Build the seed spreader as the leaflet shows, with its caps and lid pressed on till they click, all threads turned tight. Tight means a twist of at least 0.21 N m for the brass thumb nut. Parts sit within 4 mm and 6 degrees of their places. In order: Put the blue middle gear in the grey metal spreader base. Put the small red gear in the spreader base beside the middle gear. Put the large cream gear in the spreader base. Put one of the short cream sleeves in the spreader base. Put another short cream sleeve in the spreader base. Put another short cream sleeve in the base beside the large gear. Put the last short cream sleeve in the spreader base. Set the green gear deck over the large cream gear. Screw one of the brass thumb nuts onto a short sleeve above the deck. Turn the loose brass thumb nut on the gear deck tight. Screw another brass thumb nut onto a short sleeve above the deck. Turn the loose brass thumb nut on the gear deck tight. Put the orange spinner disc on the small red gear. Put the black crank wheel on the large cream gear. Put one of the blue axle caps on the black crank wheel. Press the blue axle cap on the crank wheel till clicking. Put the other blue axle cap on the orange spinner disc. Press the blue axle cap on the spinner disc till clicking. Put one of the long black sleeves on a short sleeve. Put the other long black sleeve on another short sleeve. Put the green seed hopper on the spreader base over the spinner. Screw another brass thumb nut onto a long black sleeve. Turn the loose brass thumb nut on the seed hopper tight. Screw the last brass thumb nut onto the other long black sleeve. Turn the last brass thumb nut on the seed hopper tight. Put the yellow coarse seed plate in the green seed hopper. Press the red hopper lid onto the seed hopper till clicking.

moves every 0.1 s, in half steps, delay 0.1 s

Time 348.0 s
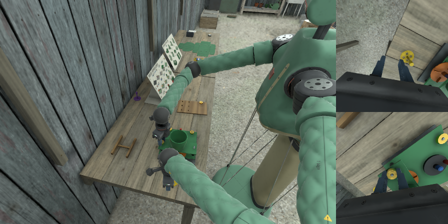C541 R497709417500600500557500582025e552648532 L507709353500600501506499600036e580609260

hold
R504496500500518500500
R504496500500530500500e500508487
R504496500500526500500
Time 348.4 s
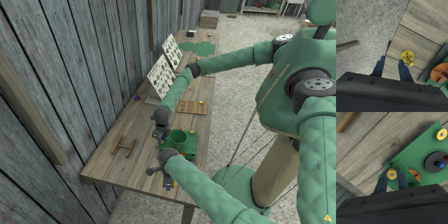C541 R497709417500600500564500577026e552649532 L507709353500600501506499600036e580609260

hold
hold
R502496501500502500513
hold
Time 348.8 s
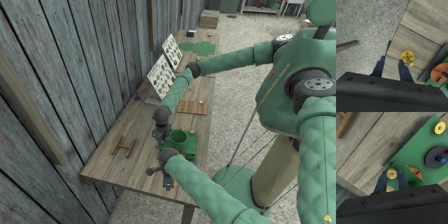C541 R498709417500600500569500572026e552649532 L507709353500600501506499600036e580609260

hold
hold
R504496502
R504482502
R505466507500498500500
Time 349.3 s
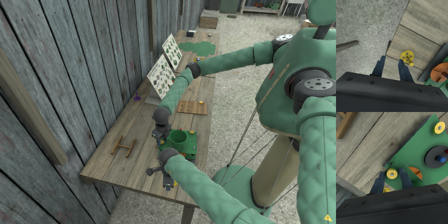C541 R497709417500600500570500572039e552649531 L507709353500600501506499600036e580609260

R517456524500488500500
R531458546500476500500
R545476573500464500500e515480570
R556494591498454499500e527484586
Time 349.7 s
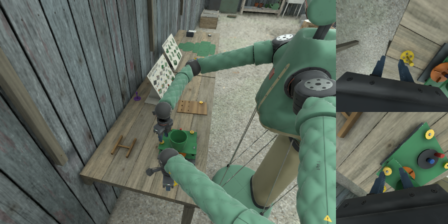C541 R500702422500600501563500577039e553646537 L507709353500600501506499600036e580609260

R562508598498452499500e536492591
R562512598500450500500e540492588
R561514596500450500500e543492585
R560514593501452498500e545488582
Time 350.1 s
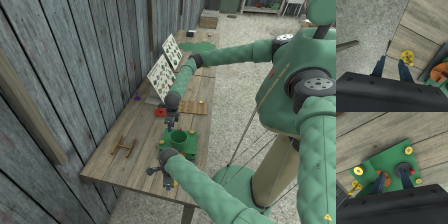C541 R513703441499600500533501594039e561643559 L507709353500600501506499600036e580609260

R562516596501450498500e551486584
R562516596500450500500e554484581
R562516598500450500500e559482581
R561516596501450498500e559480575
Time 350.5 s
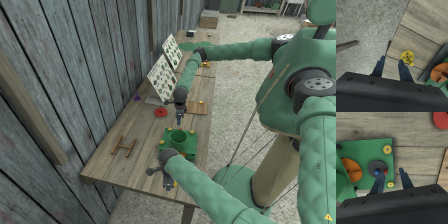C541 R525706461499600500497500600039e573639579 L507709353500600501506499600036e581609260

R561516596501450498500e564480575
R559514595500452500500e567478572
R561514596500452500500e574476573
R561514596500452500500e575474565
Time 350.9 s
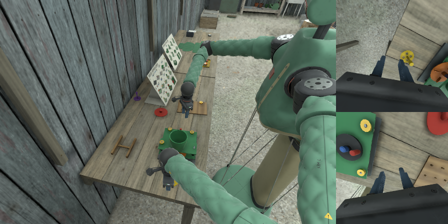C541 R538710482500600500461500592039e588634596 L507709353500600501506499600036e581609260

R560516593501450498500e576472563
R561516596501450498500e582472561
R561516596500450500500e586474557
R562516598500450500500e593472556
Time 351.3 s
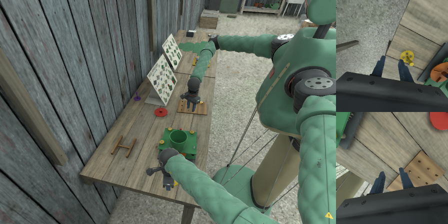C541 R550714502500600500431500572039e606628611 L507709353500600501506499600036e581609260

R562516596502450501500e590470548
R561516596502450501500
R560514593500452500500
R559514595500452500500
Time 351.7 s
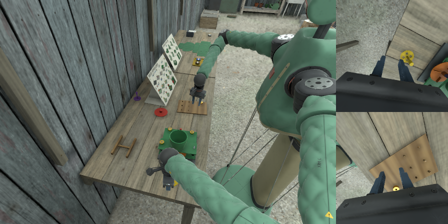C541 R563718522499600500409499542039e627621623 L507709353500600501506499600036e581609260

R553514583500456500500
R547514573501462498500
R534520554501472498500
R522524537500482500500e522494504
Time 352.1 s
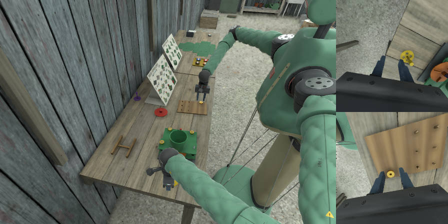C541 R574721540500600500401500511039e648616629 L507709353500600501506499600036e580609260

R511522519500490500500e500498500
R505516507
R503508499
R503502499
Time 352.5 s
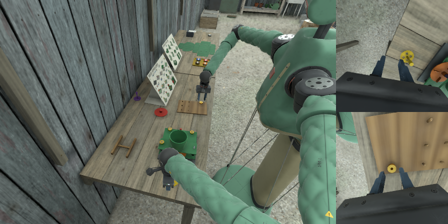C541 R577726545500600500400500502039e652615630 L507709353500600501506499600036e580609260

hold
R504498502
hold
hold
